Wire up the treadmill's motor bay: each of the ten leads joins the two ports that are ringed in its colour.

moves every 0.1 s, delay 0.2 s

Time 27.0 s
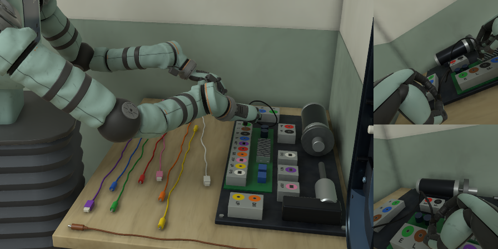C523 R544636582513566574599500483003t515527591i516547592m505537553e468600498 L530636616528590466404527492003t514473591i516453592m505462553e428609650

L541484495490508498500
L538485495491507498500
Rt501519488i504482486 L523489496494504499500
hold
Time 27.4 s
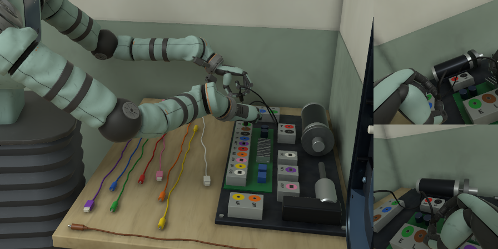C523 R545636582513566574599500483003t515527591i516547592m505537553e468600498 L549630614524583450404528499003t514473591i516453592m505462553e445598647

L499497499500500499500
hold
hold
R499503499498500500500 L499498499
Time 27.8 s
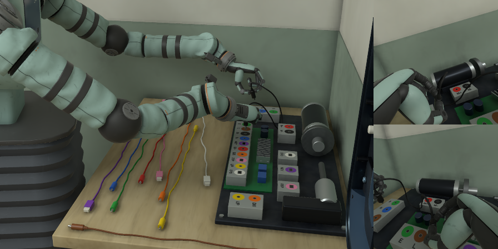C523 R545636582513566574599500483003t515527591i516547592m505537553e467600498 L553629613524581446404529501003t514473591i516453592m505462553e447597645

R500507499496500499500
R500506500
R499504500499500500500
R498503499
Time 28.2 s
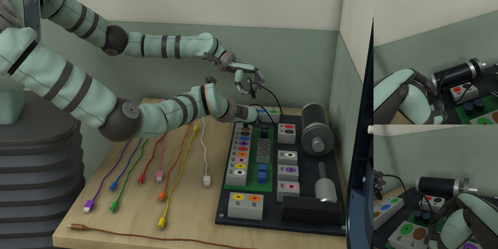C523 R545639582513569572599499483003t514527591i516547593m505537553e467600499 L553629613524581446404529501003t514473591i516453592m505462553e447597645

R498501499
R499501499
R499501499
hold
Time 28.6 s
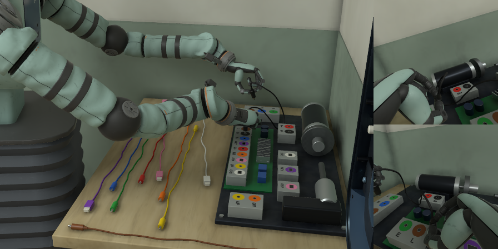C523 R545641582513569571599499483003t514527591i516547592m505537553e467600500 L553628613524581446404529501003t514473591i516453592m505462553e447597645

R499500499
hold
hold
hold
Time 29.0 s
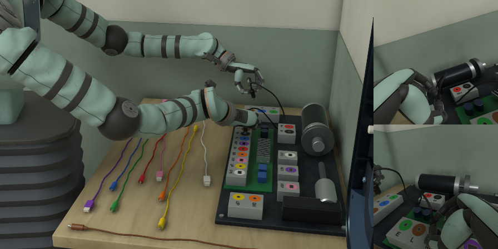C523 R545641582513569571599499483003t514527591i516547592m505537553e467600500 L553628613524581446404529501003t514473591i516453592m505462553e447597645

hold
R499501499501500500500t504526481i506476479
R499503498502500499500t505528478i507475475
R499504498t505530477i507473474
R499505499t505530476
R499504500
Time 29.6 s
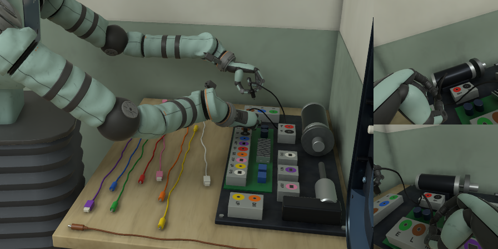C523 R545641582514568572599498483002t514527591i516547592m505537553e467601500 L553628613524581446404529501003t514473591i516453592m505462553e447597645

R499504500
hold
R499503499
hold
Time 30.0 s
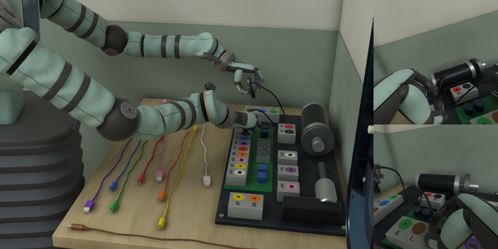C523 R545642582514567573599498483002t515528591i516548593m505537553e466601500 L553628613524581446404529501003t514473591i516453592m505462553e447597645

hold
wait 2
R499500499t501517490i503483489
R499498499t500499500i500499500
Ri500501500
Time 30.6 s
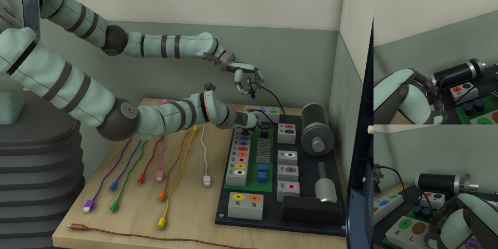C523 R545642582514568572599498483002t515528591i516547593m505537553e467601500 L553628613524581446404529501003t514473591i516453592m505462553e447597645

R499498499499500500500t500498500i500502500
R498497499494500501500t500498500i500503500e506492503
R498495500488500502500t500497500i500503500
R499493500486500503500t500496499i499506499m500499503
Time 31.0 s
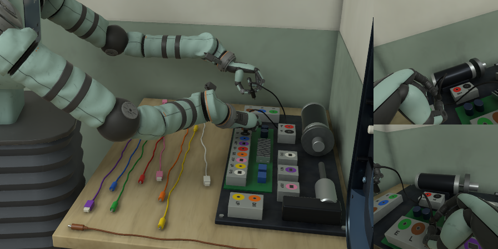C523 R545642582513571570599498483005t515525591i516549593m505537553e467600500 L553628613524581446404529501003t514473591i516453592m505462553e447597645

R498494501486500503500t499499499i499504499m500500505
R498494501485500503500t499501500i499502499m500500505
R499493500485500503500m500500505
R499494500486500503500t500502500m500500504
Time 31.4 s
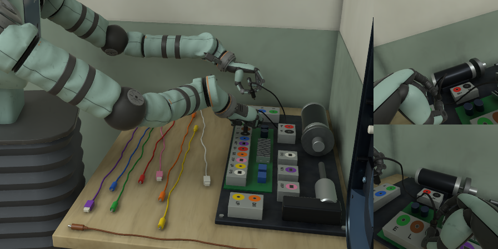C523 R545641582510585552599499483010t515523591i515554592m505537557e470595505 L553629613524581446404529501003t514473591i516453592m505462553e447597645

R499495499485500503500m500500503
R498494500485500503500
R498494500487501503500m500500501
R499496500492501502500m500500501
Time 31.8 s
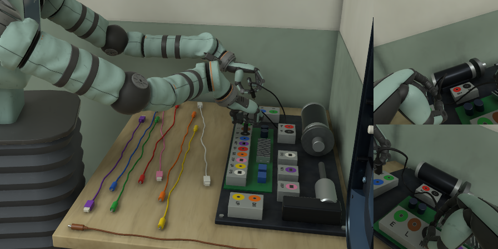C523 R544639582506594533599500484008t515525591i515554592m505537561e472589513 L553629613524581446404529501003t514473591i516453592m505462553e447597645

hold
R498498498
hold
hold
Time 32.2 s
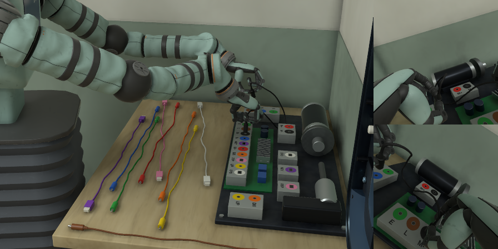C523 R544639582504597526599500483007t515525591i515554592m505537562e472586517 L553629614524581446404529501003t514473591i516453592m505462553e447597645

R499498500500499500500t500502500i501497500
R499497501t500504500i501495500e503493503
R499497500i501495500e503493502
Re502497501
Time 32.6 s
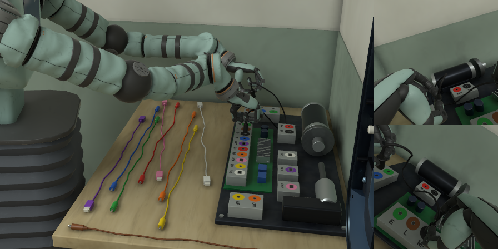C523 R544639583504597526599500484005t515527591i515552592m505537562e472585517 L553628613524581446404529501003t514473591i516453592m505462553e447597645

Rt500502500
Rt500500499i500497499
Rt501507496i502491495m500500498
Rt500500499i500499499m500500501
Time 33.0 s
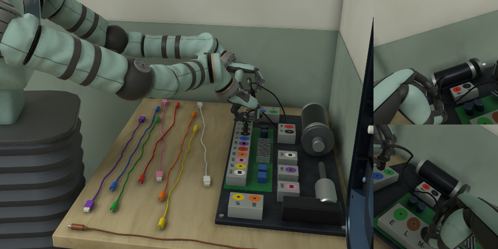C523 R545638583504597526599500484000t515530590i516548592m505537562e473585517 L553629613524581446404529501003t514473591i516453592m505462553e447597645

Rt499500501i499502501m500500501
Ri498503501m500500501
Rt500500501i499502501
R498499498
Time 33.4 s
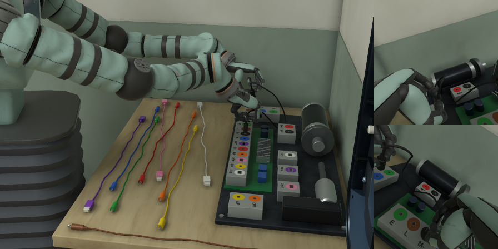C523 R545638583504597526599500484000t514530590i515548591m505537563e473585517 L553629614524581446404529501003t514473591i516453592m505462553e447597645

R498500498
R498501498
R497501498
R498502498
R499504498
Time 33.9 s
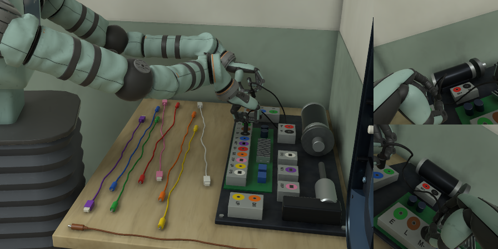C523 R544639582504597526599500484000t515531590i515548592m505537562e473585516 L553628613524581446404529501003t514473591i516453592m505462553e447597645

R499507498
R499508498
R499510498t500503499i501496499m500500499e500497504
R499510498t500508497i501492497m500500497e500497503
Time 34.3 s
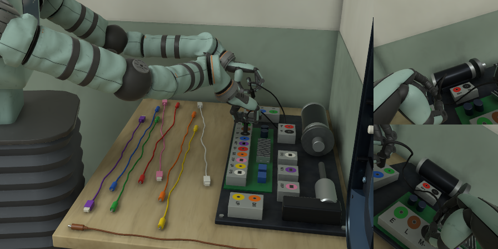C523 R544640582504597526599500484000t515531589i516548590m505537562e472585517 L552628613524581446404529501003t514473591i516453592m505462553e447597645

R500507498t501514493i502487493e500499503
Rt502516492i503485492m500500497
Rt502517491i503484491m500500497
R499506499
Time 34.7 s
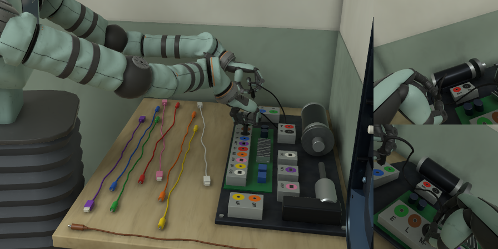C523 R544641582504597526599500484000t516531588i516548590m505537560e473584517 L552628613524581446404529501003t514473591i516453592m505462553e448597645

Rm500500497
hold
R499505499t501513494i502488494
R499501499500500500500t500504498i500496498m500500501
R499498499t500499500i500501500
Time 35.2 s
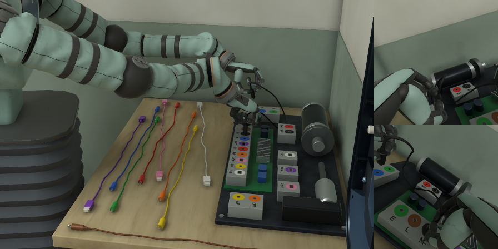C523 R544641582504597526599500484000t516531588i516548590m505537556e473584517 L552628613524581446404529501003t514473591i516453592m505462553e448597645

R498497499t500498500
R498496498t500498500i500503500 L496496497
R497492493t500497500i500503500 L484488488
R495488488t499494501i499506501m500500503 L471480478
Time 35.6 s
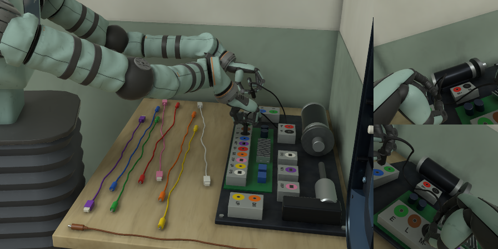C523 R544641582504597525599500484000t515530589i516549590m505537557e473585516 L553629613524581446404528500003t514473591i516453592m505462553e447597646

R494486486m500500504 L461481475e475511514
R494485487i499504501m500500504 L456487477e471515511
R494485488499499500500t499498501 L453491482e468515510
R494486489m500500502 L451493486
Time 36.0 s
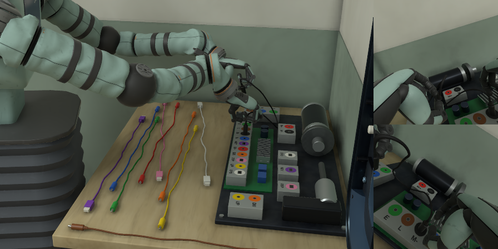C523 R543636578505597526599500484009t515524589i515554591m505537560e475586507 L540622605524581447404529500003t514473591i516453592m505462553e436602652

R493485491499499500500t500499501 L451494488
R493484491i500501500 L452495486
R493484492498500501500 L457494478
R493484493498499501500 L466492470
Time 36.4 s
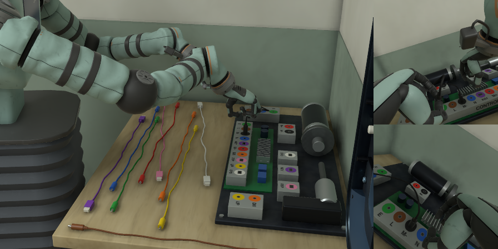C523 R540630574504597524599499485010t514523590i515556591m505537562e476587501 L519620599525581447404529500003t514473591i516453592m505462553e420608656

R494483494498499500500 L486492462
R495482495498499500500 L502493456
R496482497498499500500e505491499 L492493458
R497483498498499500500 L476493465
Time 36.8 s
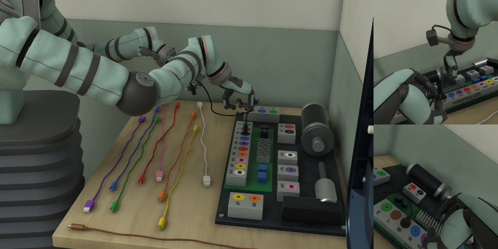C523 R538623571504598521599499486011t514523591i515556591m505537562e477586499 L509617586524581447404529500003t514473591i516453592m505462553e420614647

R497488499 L479495480
R497494500499500500500
hold
L500499500
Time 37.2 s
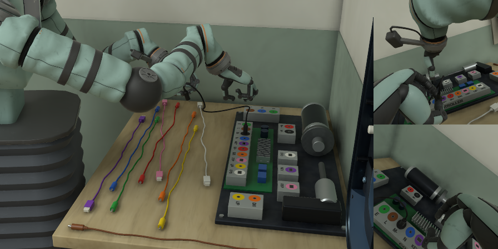C523 R537618570504598519599499487011t514523591i515556591m505537562e478583498 L503615574524581447404529500003t514473591i516453592m505462553e419618641

hold
hold
hold
hold
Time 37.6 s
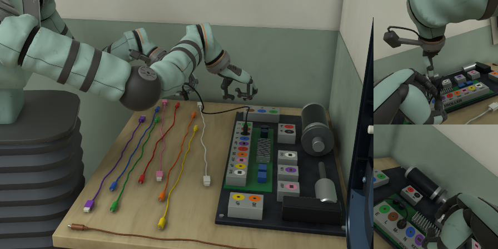C523 R537618571503598519599499487011t514523591i515556591m505537562e478583499 L503615574524581446404528500003t514473591i516453592m505462553e419618641

B500502495
B501506482
B502512464
B503517450
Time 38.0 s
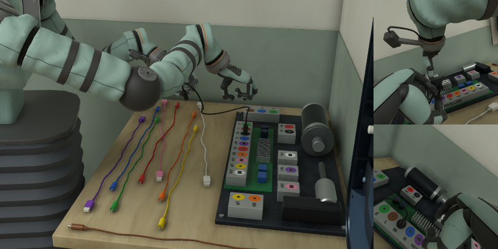C523 R537618569504598519599499486011t514523591i515556591m505537562e477583498 L503615573523581446404529502003t514473591i516453592m505462553e421618642

B504519443
B504519442
B503516450
B502511464
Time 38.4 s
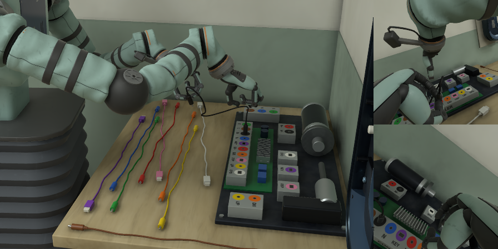C523 R540618555506598518596499471011t514523591i515556591m505537562e469583493 L507615564515581443406529516003t514473591i516453592m505462553e437618644

B501506482
hold
hold
hold
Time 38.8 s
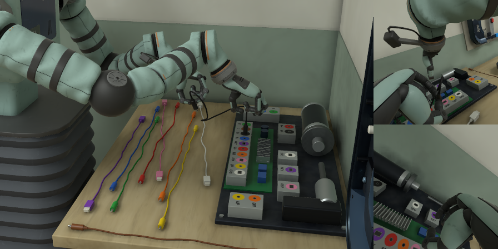C523 R540618546508598517593499463011t514523591i515556591m505537562e465584491 L508615558509581442407528525003t514473591i516453592m505462553e444618644

hold
hold
hold
hold
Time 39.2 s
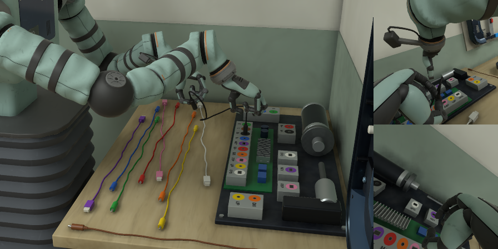C523 R540618546508598517593499463011t514523591i515556591m505537562e465583491 L508615558510581442407529525003t514473591i516453592m505462553e444618644

hold
R496497499502499497500 L505496502497493502500
R492496498505498495500 L513494506494486504500
R487498498506498494500 L524495510493483505500
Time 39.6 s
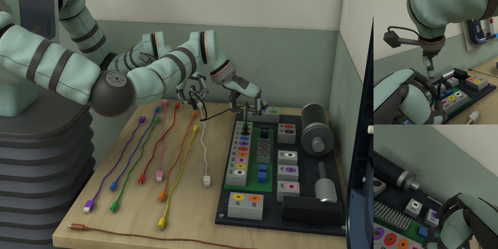C523 R540618546510598518593498463011t514523591i515556591m505537562e465584490 L509615558511580441406528520003t514473591i516453592m505462553e443619643

R483501498506498494500 L533496514494483505500
R480505498505498494500 L532497520494483505500
R478507498505498494500 L527498526493482504500
R476507499505498495500 L522498530494482504500
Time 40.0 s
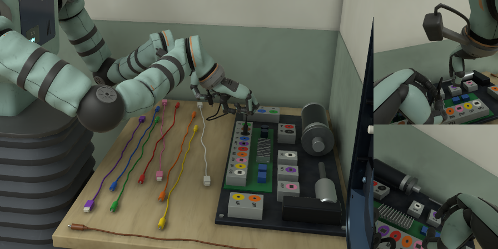C523 R533619546518595527594492466011t514523591i515556591m505537562e459590482 L522614565520575437402521494003t514473591i516453592m505462553e443621637

R475506499505498495500 L520498531494483505500
R476505498505498495500e484512484 L530499527494484504500
R476504498505498495500e484510484 L543499520495486503500
R476505498505498495500 L550500513496488503500
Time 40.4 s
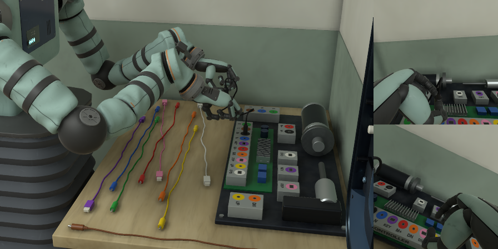C523 R523621545524591534594487468011t514523591i515556591m505537562e452597475 L534613577531570436406512468003t514473591i516453592m505462553e443621634

R477507498505498495500 L552501510496489503500
R478510498505498495500 L551506507496490502500e532483487
R480512498505498495500 L548513505497490502500e530482487
R483514498505498494500 L544522505497490502500
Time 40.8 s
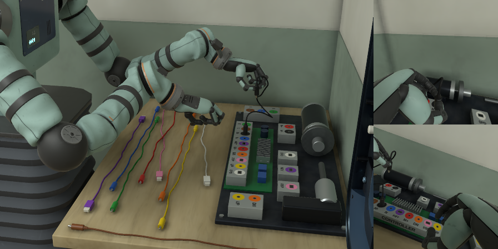C523 R514625545530586542593482469011t514523591i515556591m505537562e443603469 L557615582537568437412504453003t514473591i516453592m505462553e457615628

R486515499505498494500 L539530504497491502500
R491518499504499495500e486507494 L528539504
R495520500503499497500 L516542504500498499500
R498512500 L507527503
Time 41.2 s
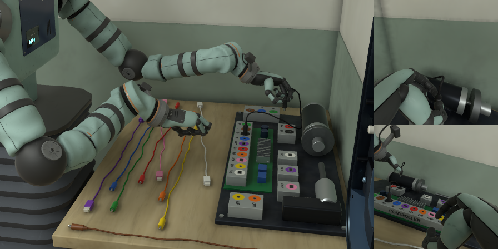C523 R508632544536580548592476470011t514523591i515556591m505537562e435607465 L573629584542567439418499443003t514473591i516453592m505462553e466609622

R499503500 L501508501
hold
hold
hold
